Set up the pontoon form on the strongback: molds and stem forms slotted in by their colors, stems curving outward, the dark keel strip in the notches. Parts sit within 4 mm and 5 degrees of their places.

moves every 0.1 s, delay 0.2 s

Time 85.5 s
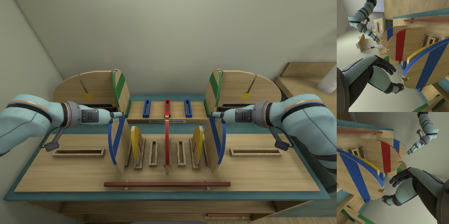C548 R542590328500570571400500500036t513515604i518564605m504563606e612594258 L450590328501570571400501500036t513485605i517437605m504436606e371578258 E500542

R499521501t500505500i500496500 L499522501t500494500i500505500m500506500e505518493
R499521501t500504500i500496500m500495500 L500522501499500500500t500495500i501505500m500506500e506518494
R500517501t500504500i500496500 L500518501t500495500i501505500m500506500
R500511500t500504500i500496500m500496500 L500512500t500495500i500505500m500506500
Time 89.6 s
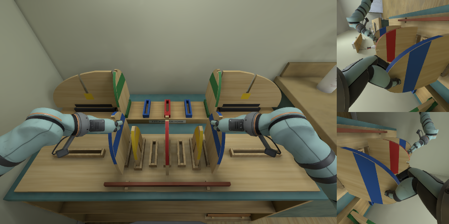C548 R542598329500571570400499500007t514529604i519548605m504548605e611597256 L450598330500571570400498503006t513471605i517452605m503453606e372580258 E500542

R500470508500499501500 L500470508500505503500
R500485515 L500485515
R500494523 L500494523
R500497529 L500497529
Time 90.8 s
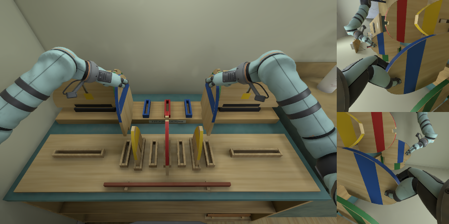C548 R539585369497572570400498498007t514529604i519548605m504548605e593585286 L453585369503572570401493511006t514471605i517452605m503453606e392573288 E500542

R480498533 L520498533
R480498526 L520498527
R482497519 L518498520
R484497514 L516497514
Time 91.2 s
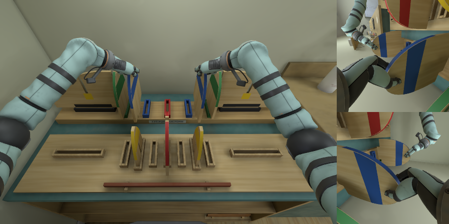C548 R531586386497572570400498498007t514529604i519548605m504548605e579579296 L461586386503572570401493511006t514471605i517452605m503453606e408570298 E500542

R488497509 L512497508
R492497504 L508498504
R496498500 L504497501
hold
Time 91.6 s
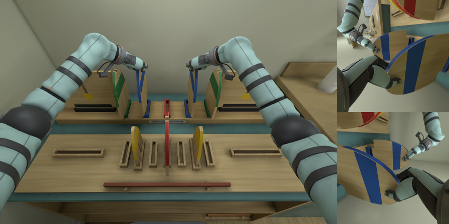C548 R525586393498571570400498498007t514529604i519548605m504548605e573575300 L467586393502571570401493511006t514471605i517452605m503453606e415568302 E500542

R500497498
R500497498
hold
R500500497500499500500 L500500498500501500500
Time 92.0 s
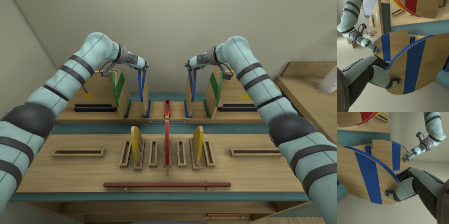C548 R524586393498571570400499498007t514529604i519548605m504548605e572575300 L468586393502571570401493511006t514471605i517452605m503453606e416568302 E500542

R501501496 L499503498
R501502496500499500500 L499503497500501500500
R501502496 L500503497
R500502497 L500503498
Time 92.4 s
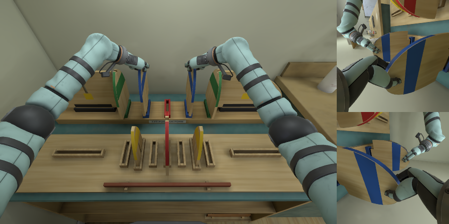C548 R524587393497571570400499497007t514529604i519548605m504548605e573576299 L468587393503571570401493512006t514471605i517452605m503453606e416569302 E500542

R500503497 L500503498
R500503497 L500502498
R500502498 L500503498
R500502498 L500503497
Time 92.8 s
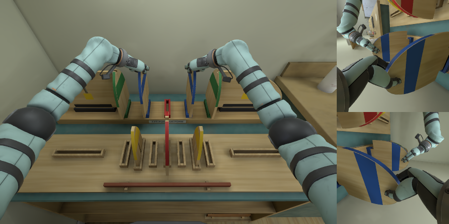C548 R524589392497571570400499497007t514529604i519548605m504548605e573578299 L468590393503571570401493512006t514471605i517452605m503453606e416570301 E500542

R501503498 L500503497
R501503499 L500503498
R500502499 L500503498
R500502499 L500503498
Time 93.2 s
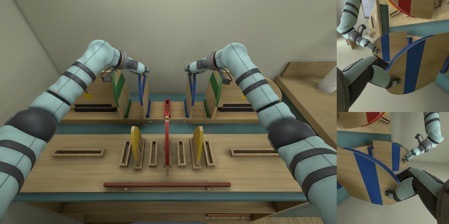C548 R525591392497571570400499497007t514529604i519548605m504548605e573578299 L468592393503571570401493512006t514471605i517452605m503453606e416571301 E500542

R500502499 L500503497
R500502499 L500503497
R500502499 L500502498
R500502499 L500500498
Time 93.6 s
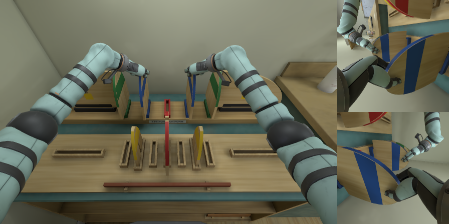C548 R525594393497571570400499497007t514529604i519548605m504548605e572579298 L468595393503571570401493512006t514471605i517452605m503453606e416572301 E500542

R500502499
R500501498
R500499498
hold
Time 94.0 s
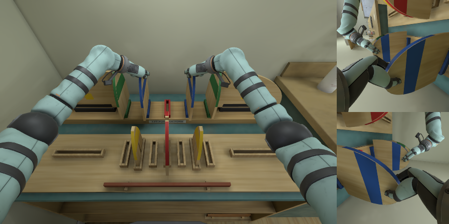C548 R524595394497571570400498497007t514529604i519548605m504548605e572580299 L468595393503571570401493512006t514471605i517452605m503453606e416573301 E500542

hold
R500499499t501511496i499493497m500496498 L500499499t501488496i500507498m500505498
R500498499t501500500i500499500m500499500 Lt501500500i500501500m500501500
Rt500499500i500501500m500501500 Lt500501500i500499500m500499500
Rt500499500i500502500m500502500 Lt500501500i500498500m500498500
Rt500499500i500502500m500503500 Lt500501500i500498500m500497500
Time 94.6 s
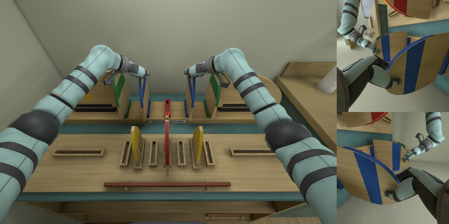C548 R524595394497571570400499497010t514527604i519549606m504549605e571579299 L468595394503571570401493512009t514473605i517451606m503453606e416573301 E500542

Rt500498500i500503500m500503500 Lt500502500i500497500m500497500
Rt499492500i500509500m500508500 Lt499507499i500493499m500491499
Rt499488500i499513500m500512500 L500497498t499512499i500488499m500486499
Rt499491500m499510500 Lt499510500
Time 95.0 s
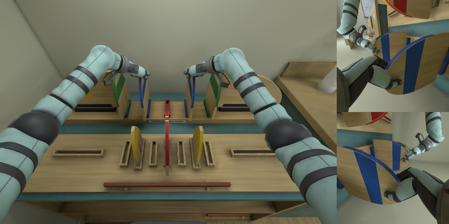C548 R525595394497571570400499497017t514524604i519553606m504553605e571579299 L468596394503571570401493512016t514476605i517447606m503448606e416573301 E500542

R500497498 L500496498t499506500
R500489496 L500489495i501497500
R500480492m500501500 L500480492
R498473485 L500474484501500500500
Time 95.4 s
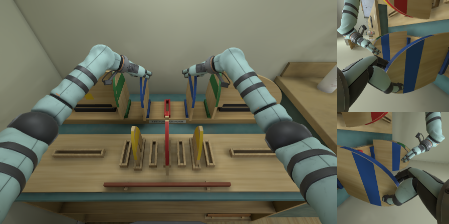C548 R524594393497571570400499497036t513515604i518564606m503563605e572579299 L467594393503571570401493512036t513485604i517437605m503436605e416572301 E500542

R496470478 L499473475
R489478468 L499485463502499499500
R484488459 L498500454502498498500
R480495455500501500500 L498508450503498498500
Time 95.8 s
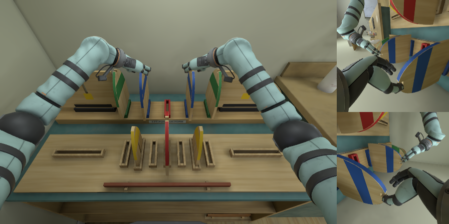C548 R522584384497571570400499497036t513515604i518564606m504564605e577579297 L467585383503570572401493511036t513485604i518436605m503436605e406572297 E500542

R478499454 L499511450503498498500e473521472
R479500454500500500500e504515490 L499512450502498498500e477521471
R480501454500500500500e501515491 L499513450502498498500
R479503454 L499514450502499498500
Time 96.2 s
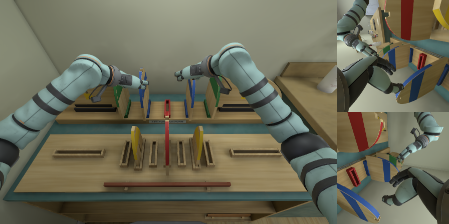C548 R513583365498570571400499498036t513515604i518564606m504564605e582586292 L467590362502566575400495507036t513485604i518436605m503436605e393581285 E500542

R478505454499501500500 L499515451503499499500
R479507454 L499517451503498499500
R480509455500500500500e492515493 L499517452502498498500e490523464
R481509459500500500500e490516493 L500516455502498498500
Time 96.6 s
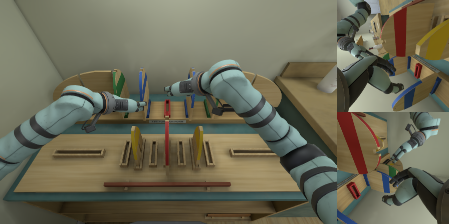C548 R504585345499571571400499500036t513515604i518564606m504564605e582591289 L466596341502563578400497504036t513485604i518436605m503436605e385589271 E500542

R484509464e490513494 L500515460502498499500
R488507473 L500511471
R492504481 L501507481501499500500
R496501490500500500500 L501503490
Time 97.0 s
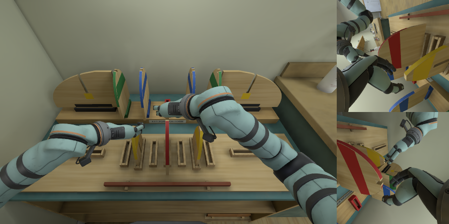C548 R497589331500570571400499500036t513515604i518564606m504564605e578597287 L465603324501560580400499501036t513485604i518436605m503436605e382597257 E500542

hold
hold
hold
hold
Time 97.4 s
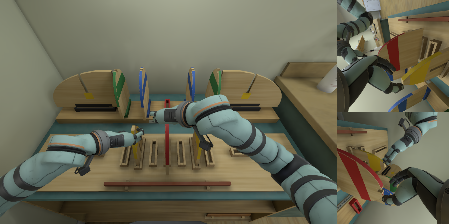C548 R495590328500570571400500500036t513515604i518564606m504564605e577598286 L465604322500560580400499501036t513485604i518436605m503436605e382599254 E500542

hold
L501499498
hold
L501499499
hold
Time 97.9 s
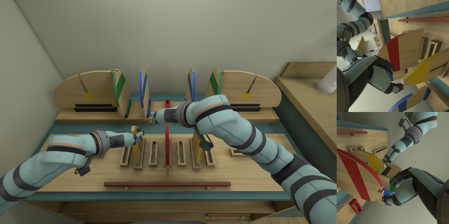C548 R495590328500570571400500500036t513515604i518564606m504564605e577598286 L465604322500560580400499501036t513485604i518436605m503436605e382599254 E500542

hold
hold
R500508500t500503500i500496500m500496500
R500517501500501499500t500505500i500494500m500495500
R501521502499501499500t500505500i500494500m500495500
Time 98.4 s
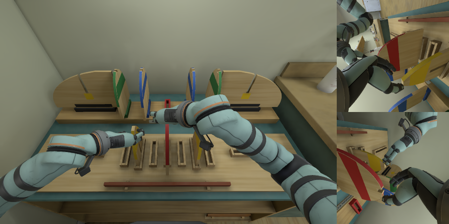C548 R495591328500570571400499500035t513516604i518563606m504563605e577599285 L465604322500560580400499501036t513485604i518436605m503436605e382599254 E500542

R501521502t500504500i500494500m500495500
R501518501t500504500i500494500m500495500
R501512500t500504500i500494500m500495500
R501505500t500504500i500494500m500494500
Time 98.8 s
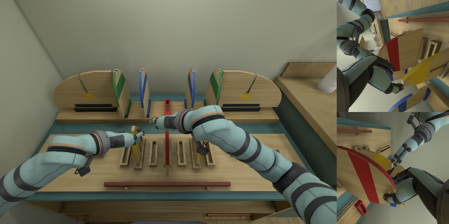C548 R495601329501571570400500501023t513521604i518555606m504556606e578603281 L465604322500560580400499501036t513485604i518436605m503436605e382599254 E500542

Rt500504500i500494500m500494500
R500499499t500504500i500494500m500494500
Rt500505500i500493500m500494500
Rt500501500i500495500m500494500
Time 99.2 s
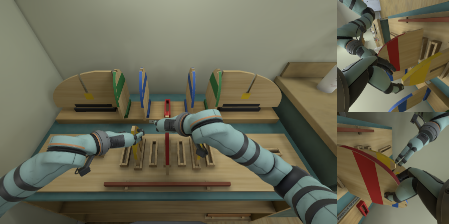C548 R495602330501571570400500501011t513525605i518548606m504549606e579603280 L465604322500560580400499501036t513485604i518436605m503436605e382599254 E500542

Rt500502499i500496498m500499499
Rt501511497i499492497m500497498
Rt502521493i499488495m500496497
Rt503526490i498485493m500493497
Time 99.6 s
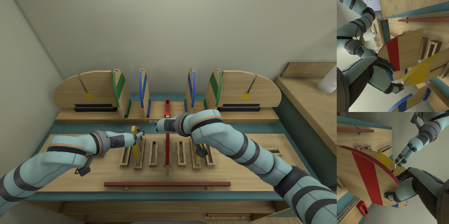C548 R495602330501571570400500501009t513525605i518546606m504546605e579604280 L465604322500560580400499501036t513485604i518436605m503436605e382599254 E500542

Rt502524490i498484492m500493496
Rt502524490i497483492m501492496
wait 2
Rt503523490i497488495
hold
Rt503523491
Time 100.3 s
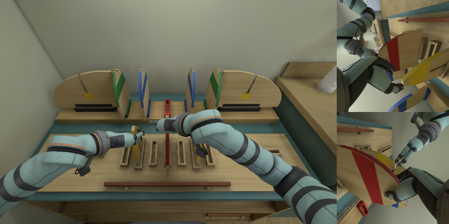C548 R495602330501571570400500501007t513527604i520546606m504546605e579604280 L465604322500560580400499501036t513485604i518436605m503436605e382599254 E500542

Rt502523491
hold
Ri498489496
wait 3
R501485499500498499500
R501471499500497498500e497485516
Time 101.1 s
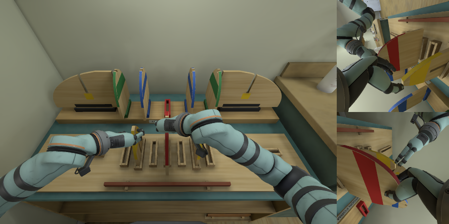C548 R495602330501571570400500501007t513528604i519547606m504547605e579604280 L465604322500560580400499501036t513485604i518436605m503436605e382599254 E500542

R501463500500497498500
R500462502500496499500
R500470507501497499500
R501482513
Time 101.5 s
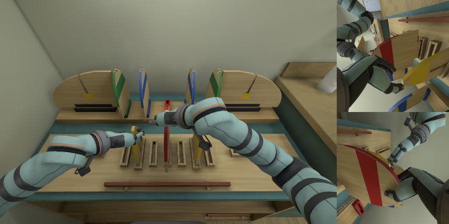C548 R495591330499571570400503496007t514528604i519548607m504547606e578595288 L465604322500560580400499501036t513485604i518436605m503436605e382599254 E500542

R501492519
R501497525500500500500
R501499532e493497504
R500500537e490496505
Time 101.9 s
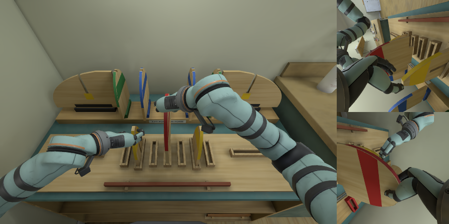C548 R495585337499571570400503494007t514529604i519548607m504547606e577590292 L465604322500560580400499501036t513485604i518436605m503436605e382599254 E500542

R500499542e489493508
R501499546e487490510
R500499548e484487511
R501499548e482484512
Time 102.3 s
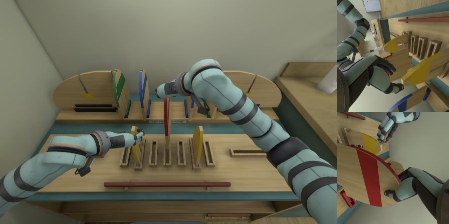C548 R495586355499572570400504494007t514529604i519548607m504547606e572587296 L465604322500560580400499501036t513485604i518436605m503436605e382599254 E500542

R501499546e480483512
R501498544
R500497538
R500497532
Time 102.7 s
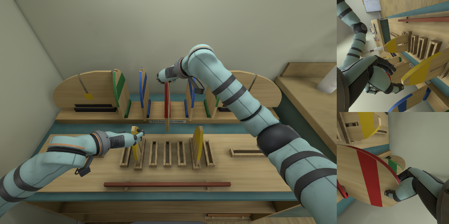C548 R495586376498572570400503494007t514529604i519548607m504547606e563579301 L465604322500560580400499501036t513485604i518436605m503436605e382599254 E500542

R501498525501500500500
R501498519
R501497513
R500497507
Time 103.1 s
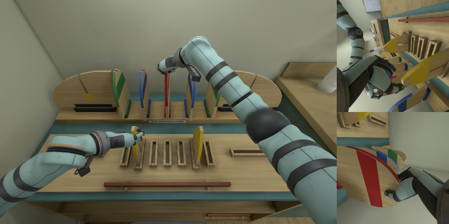C548 R496586390498572570400503494007t514529604i519548607m504547606e556571304 L465604321500560580400499501036t513485604i518436605m503436605e383599254 E500542

R501497502
hold
hold
hold
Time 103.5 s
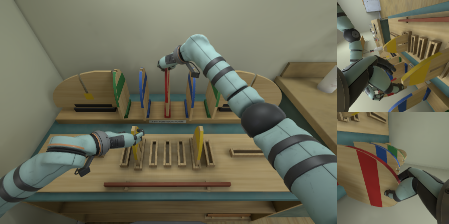C548 R496586394498571570400503494007t514529604i519548607m504547606e554569305 L465604321500560580400500501036t513485604i518436605m503436605e383599254 E500542

hold
R502498498
hold
hold
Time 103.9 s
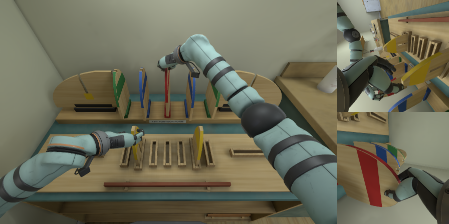C548 R496586394498571570400503494007t514529604i519548607m504547606e554569304 L465604321500560580400499501036t513485604i518436605m503436605e382599254 E500542

R501497498
hold
hold
R500499497500499500500
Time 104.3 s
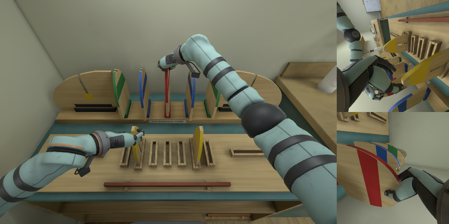C548 R496586394498571570400503494007t514529604i519548607m504547606e554569304 L465604321500560580400499501036t513485604i518436605m503436605e382599254 E500542

R498500497500498500500
R498501497500497500500
R498501497
R498502497500498500500
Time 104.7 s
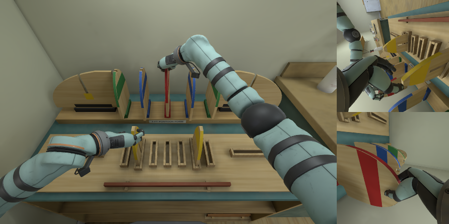C548 R495587394497571570400504492007t514529604i519548607m504547606e553569304 L465604321500560580400499501036t513485604i518436605m503436605e382599254 E500542

R499502497
R501502498
R501502498
R501503498
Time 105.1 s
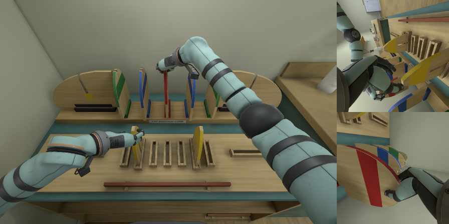C548 R494589393495571570401504490007t514529604i519548607m504547606e553570304 L465604321500560580400500501036t513485604i518436605m503436605e383599254 E500542

R502503498
R502502498
R502502499
R503502499
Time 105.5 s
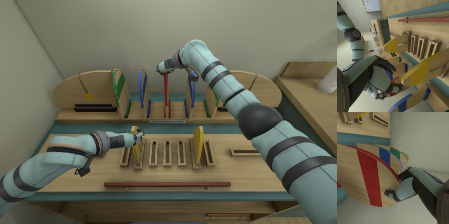C548 R494591393495571570401504490007t514529604i519548607m504547606e553571304 L465604321500560580400500501036t513485604i518436605m503436605e382599254 E500542

R503502499
R503502499
R503502499
R503502499
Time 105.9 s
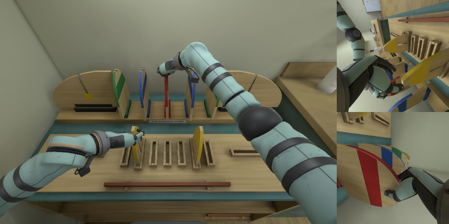C548 R495593394495571570401504490007t514529604i519548607m504547606e553572304 L465604321500560580400499501036t513485604i518436605m503436605e382599254 E500542

R503502499
R503502499
R503502498
R502500498
